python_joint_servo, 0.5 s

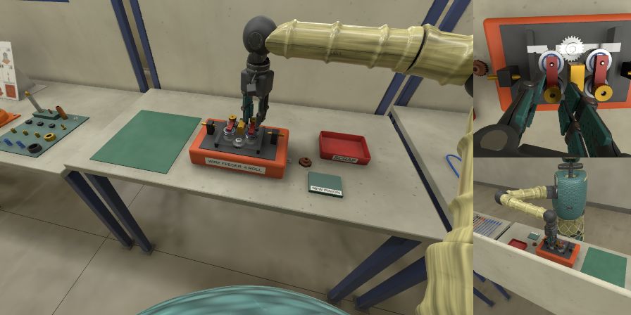R joints 113 43 79 107 107 89 -78, 700 -143 152, 1 0 -100, 64 77 1, 32. Torso joints 498. Base. Head -7 44. Camera 131 -11 530, 71 -9 -70, -13 -99 0
arm.servo_j([1.971, 0.755, 1.373, 1.871, 1.867, 1.558, -1.365])
arm.gripper.move(0.032)
torso.move(0.498)
base.move(0.000, 0.000, 0.000)
head.move(-0.129, 0.770)

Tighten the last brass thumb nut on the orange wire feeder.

arm.servo_j([1.905, 0.761, 1.458, 1.868, 1.834, 1.611, -2.399])
